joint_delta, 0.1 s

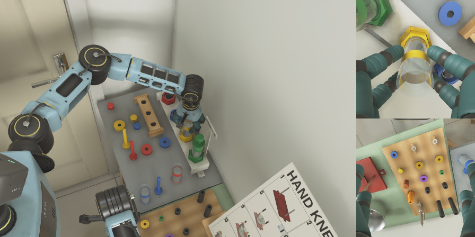R joints 92 13 -81 119 97 -97 17, 284 29 282, 0 0 -100, 0 100 0, 112, tips 19 -66 131, 19 66 131, -19 66 131, -19 -66 131. L joints 87 64 -103 77 -88 74 162, 512 430 132, 1 0 -100, -85 52 -1, 25, tips 18 20 131, 19 -21 131, -19 -20 131, -19 20 131. Torso joints 737. Base. Camera 359 -248 1308, 9 51 -85, 100 -8 5

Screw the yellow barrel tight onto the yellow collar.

Ri500500500m500500500 L500498500498500501519499i500500500m500500500r500500500 B500500500
